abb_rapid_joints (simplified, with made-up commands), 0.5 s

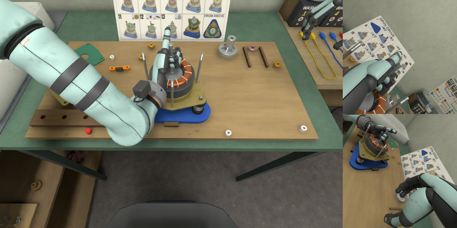R joints 138 102 -113 107 148 -69 -11, 496 -305 1025, 0 0 -100, 58 81 0, 45, tips 12 11 104, 20 68 105, 6 68 105. L joints 122 37 -122 130 123 111 19, 498 -46 991, 36 -91 20, -93 -36 5, 0, tips 54 -80 67, 19 -39 47, 4 -38 45. Torso joints 146. Base. Head 0 46. Camera 204 -2 1237, 49 0 -87, 0 -100 0
T_ROB_R: MoveAbsJ [138.5,101.7,-112.6,107.4,147.9,-69.3,-11.1], v10, fine, tool0;
T_ROB_R: g_MoveTo 44.8;
T_ROB_R: Set_thumb [12.4,10.6,104.1];
T_ROB_R: Set_index [20.0,67.8,105.0];
T_ROB_R: Set_middle [5.8,68.3,105.1];
T_ROB_L: MoveAbsJ [121.9,37.4,-122.1,129.6,123.3,110.8,19.2], v10, fine, tool0;
T_ROB_L: g_MoveTo 0.0;
T_ROB_L: Set_thumb [53.8,-80.5,66.9];
T_ROB_L: Set_index [19.0,-38.6,46.6];
T_ROB_L: Set_middle [4.3,-38.0,44.7];
Set_torso [146.3];
Set_base [0.0,0.0,0.0];
Set_head [0.0,45.8];

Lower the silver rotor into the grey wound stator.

T_ROB_R: MoveAbsJ [137.8,101.3,-112.9,107.3,147.8,-68.5,-11.8], v10, fine, tool0;
T_ROB_R: Set_thumb [12.3,10.6,104.1];
T_ROB_R: Set_index [20.5,68.3,104.7];
T_ROB_L: MoveAbsJ [120.8,36.4,-123.1,128.5,121.9,111.4,19.7], v20, fine, tool0;
T_ROB_L: Set_thumb [54.2,-80.1,67.1];
T_ROB_L: Set_index [19.0,-50.1,77.0];
T_ROB_L: Set_middle [4.4,-50.4,80.0];
Set_torso [149.0];
